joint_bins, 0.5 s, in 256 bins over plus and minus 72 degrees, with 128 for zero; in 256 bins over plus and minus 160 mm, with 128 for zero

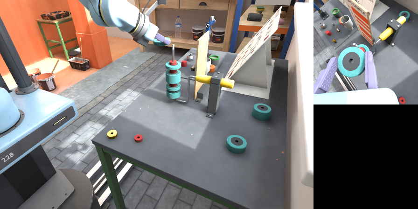R joints -36 22 2 119 129 24 26, 478 390 260, 45 68 -58, 84 -55 0, 54. Torso joints 467. Camera 759 -153 452, -42 70 -58, 87 48 -5

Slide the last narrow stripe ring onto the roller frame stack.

126 136 130 116 128 122 133 159 128
